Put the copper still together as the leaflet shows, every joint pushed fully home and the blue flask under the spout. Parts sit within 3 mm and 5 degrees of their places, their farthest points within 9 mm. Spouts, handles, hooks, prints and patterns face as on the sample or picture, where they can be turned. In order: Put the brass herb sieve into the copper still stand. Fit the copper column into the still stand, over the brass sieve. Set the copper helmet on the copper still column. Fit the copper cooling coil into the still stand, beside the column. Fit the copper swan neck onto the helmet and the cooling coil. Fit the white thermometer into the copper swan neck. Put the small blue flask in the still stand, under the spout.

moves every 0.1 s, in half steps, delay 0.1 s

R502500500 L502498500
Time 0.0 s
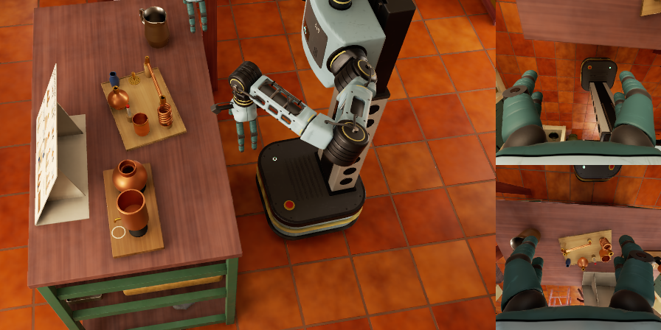C558 R469826594500600500523500403112t519434631i519566631m481566631r481434631e505783661 L507838491500600500477500597112t519566631i519434631m481434631r481566631e571796451

B502503501
B507509504
B513519509
L499504494 B520529513
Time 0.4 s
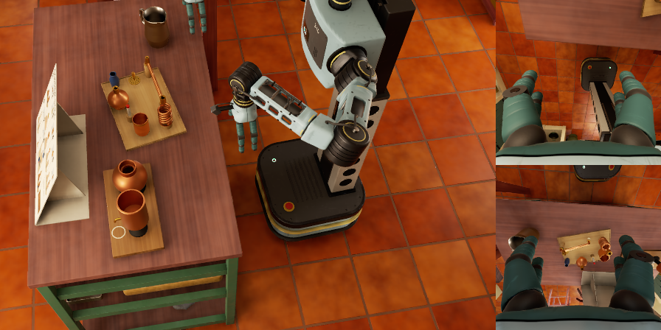C558 R468826591500600500524500403112t519434631i519566631m481566631r481434631e503783658 L507837489500600500476500597112t519566631i519434631m481434631r481566631e571796449

R500498490 B526538517
B531545520
R503498496 B534550522
B536554524
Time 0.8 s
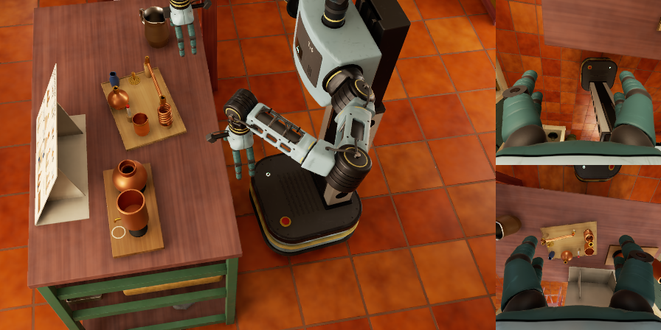C558 R460826565500600500529500404112t519434631i519566631m481566631r481434631e493783637 L504838464500600500471500596112t519566631i519434631m481434631r481566631e571796432

B537556525
B538556525
B537554524
B534551523
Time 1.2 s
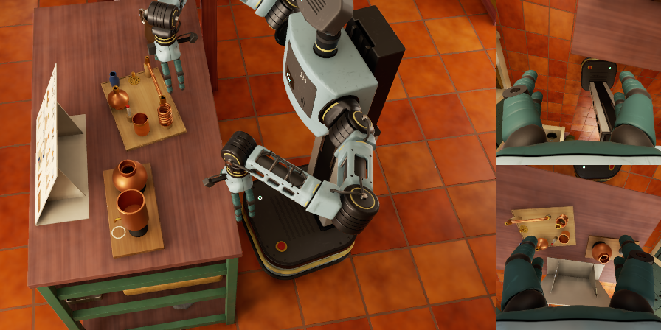C558 R452826528500600500536500407112t519434631i519566631m481566631r481434631e480783604 L503838432500600500464500593112t519566631i519434631m481434631r481566631e572796404

B530546520
B526539517
B521530514
B515521510
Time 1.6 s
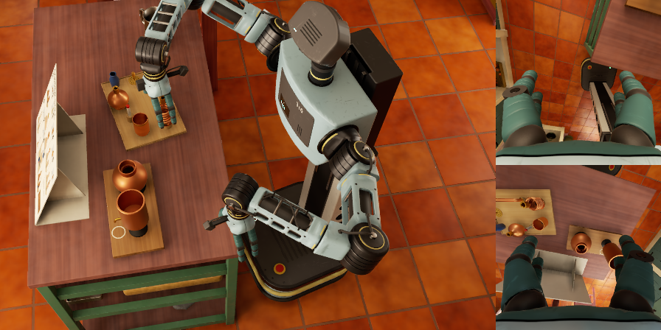C558 R448826499500600501541501409112t519434631i519566631m481566631r481434631e471783575 L504838405500600501459499591112t519566631i519434631m481434631r481566631e575796381

B508511505
hold
hold
hold
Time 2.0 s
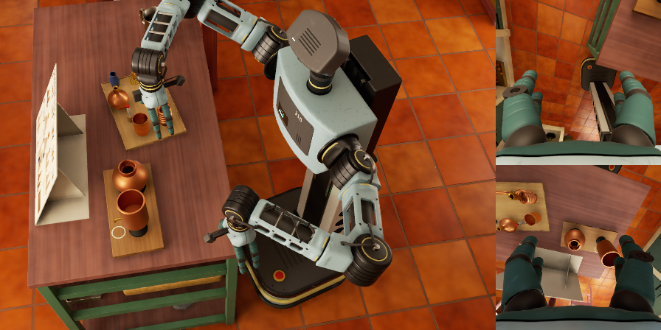C558 R447826493500600501542500409112t519434631i519566631m481566631r481434631e468783566 L505838400500600500458500591112t519566631i519434631m481434631r481566631e576796374

hold
hold
hold
hold
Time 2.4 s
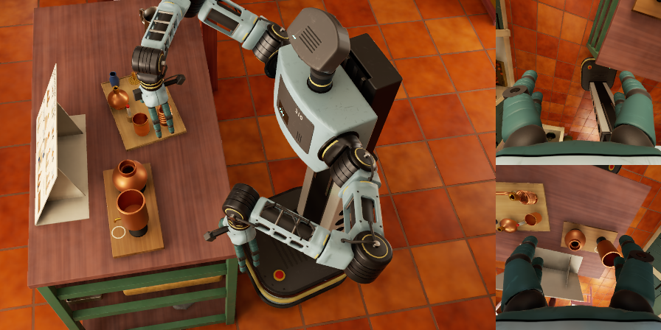C558 R446826493500600500542500409112t519434631i519566631m481566631r481434631e468783566 L505838400500600500458500591112t519566631i519434631m481434631r481566631e575796375

hold
hold
hold
hold
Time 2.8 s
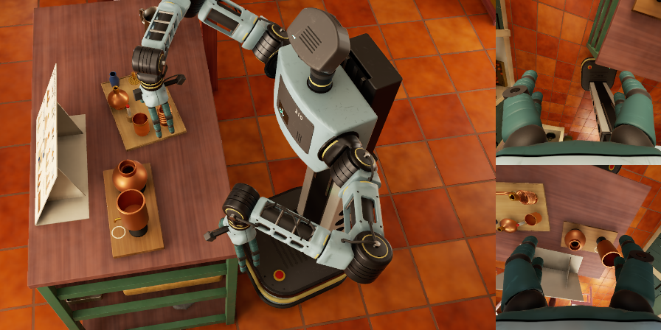C558 R447826493500600500542500409112t519434631i519566631m481566631r481434631e468783566 L505838400500600500458500591112t519566631i519434631m481434631r481566631e576796374

R494512521t500506500i500494500m500494500r500506500
R485526542t500512500i500488500m500488500r500512500
R474544571t500511500i500489500m500489500r500511500
R467556588t500511500i500489500m500489500r500511500
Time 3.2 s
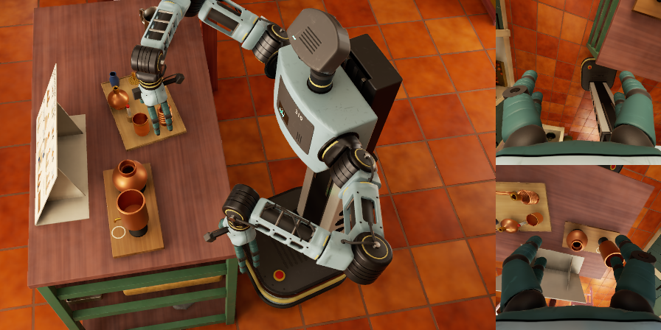C558 R445829497500600500542500409099t519443631i519558632m481558632r481442632e468784568 L505838400500600500458500591112t519566631i519434631m481434631r481566631e576796374

R462564601500502500500t500511500i500489500m500489500r500511500
R459570607t500511500i500489500m500489500r500511500
R459572609t500511500i500490500m500490500r500510500
R459572611t500511500i500490500m500490500r500510500
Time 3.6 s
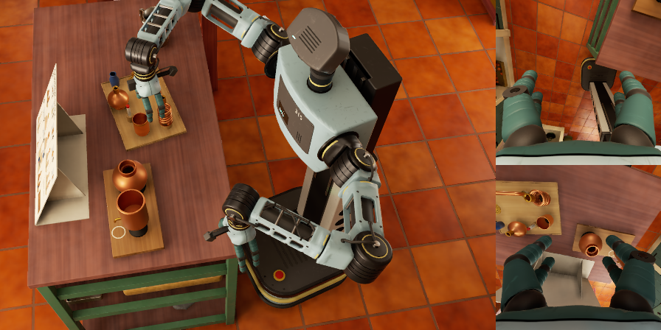C558 R438840513500600500542499409073t519456631i519545632m481545632r481455632e471792581 L505838400500600500458500591112t519566631i519434631m481434631r481566631e576796374

R459572611t500511500i500489500m500489500r500511500
R459572611t500511499i500489499m500489499r500511499
R457572610t500505499i500489499m500489499r500511499
R457572608502502502500t500504500i500495500m500495500r500505500
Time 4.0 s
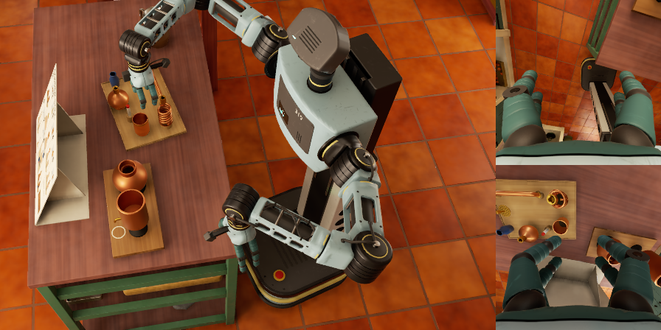C558 R431852531501600499542499409047t519470631i519533631m481533631r481467631e476800592 L505838400500600500458500591112t519566631i519434631m481434631r481566631e576796374

R457572608i500495500m500495500r500505500
R459570609t500506499i500492498m500492498r500508498
R459570611t500501500i500499500m500499500r500501500
R457570610i500500501m500500501r500500501
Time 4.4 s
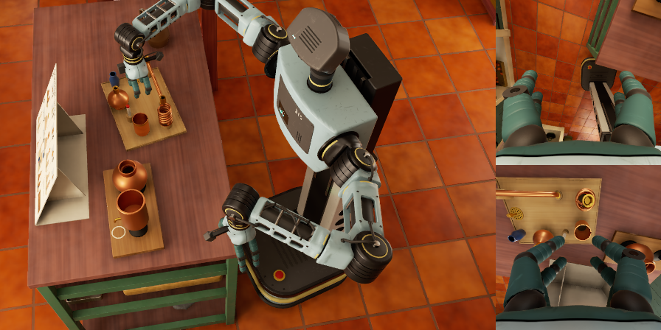C558 R424864549500600500541499409035t519474631i519526630m481526630r481474630e482806599 L505838401500600500458500591112t519566631i519434631m481434631r481566631e576796374

R457572610i500502501m500502501r500498501
R457572608502502500500e506510503
R457570608e500508498
R457570608502502502500e492506490
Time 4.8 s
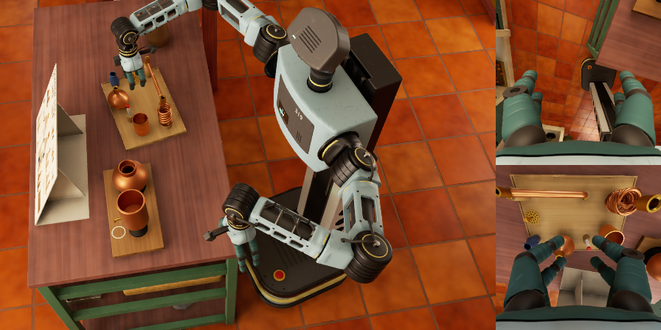C558 R417876567501600500540499409038t519473631i519527631m481527631r481473631e485810601 L504838401500600500458500591112t519566631i519434631m481434631r481566631e576796374

R457570608e484506485
R457568608
R458568602
R462566593502502502500
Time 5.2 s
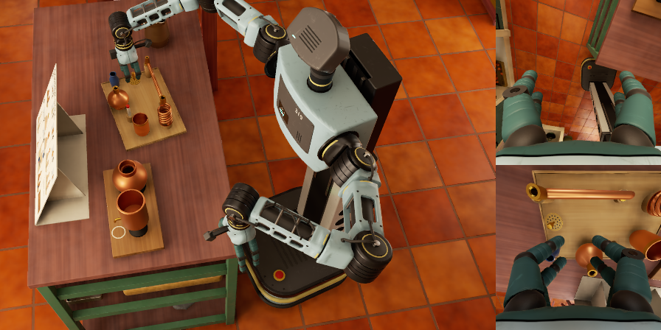C558 R410888585501600500540499408038t519473631i519527631m481527631r481473631e482811600 L504838401500600500458500591112t519566631i519434631m481434631r481566631e576796374

R469560572
R477552549
R488534524
R494518509
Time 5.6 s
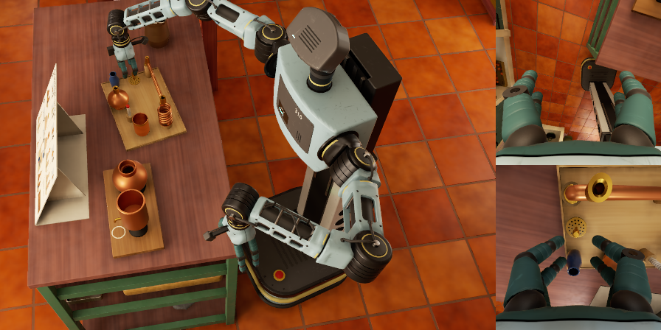C558 R405898597501600500539499408038t519473631i519527631m481527631r481473631e477814594 L504838401500600500458500591112t519566631i519434631m481434631r481566631e576796374

hold
R500500498500500502500
hold
hold
R503514496t500505500i500495500m500495500r500505500
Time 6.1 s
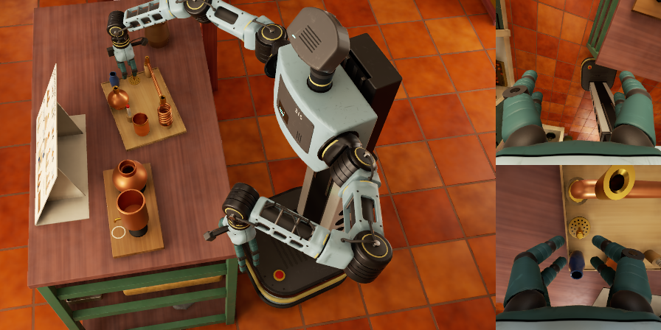C558 R404900598500600500539500408038t519473631i519527631m481527631r481473631e475816592 L505838401500600500458500591112t519566631i519434631m481434631r481566631e576796374

R505528495
R505536495t500505500i500495500m500495500r500505500
R505532497t500505500i500495500m500495500r500505500
Rt500503499i500494498m500494498r500506498
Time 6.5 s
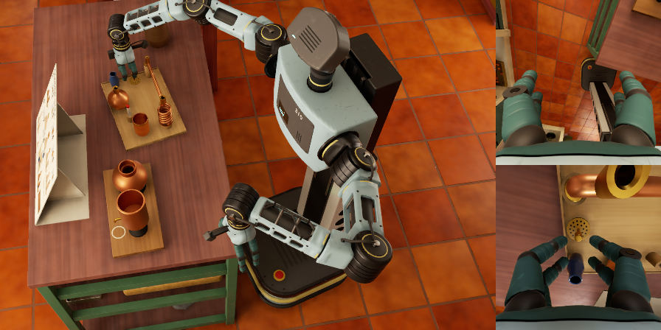C558 R405904598500600500539500408029t519478631i519523631m481523631r481477631e475817591 L504838401500600500458500591112t519566631i519434631m481434631r481566631e576796374

R502508498t500512496i500481493m500481493r500519493
Rt500504499i500494498m500494498r500506498
Rt500509497i500487495m500487495r500513495
Rt500496502i500507503m500508503r500492503
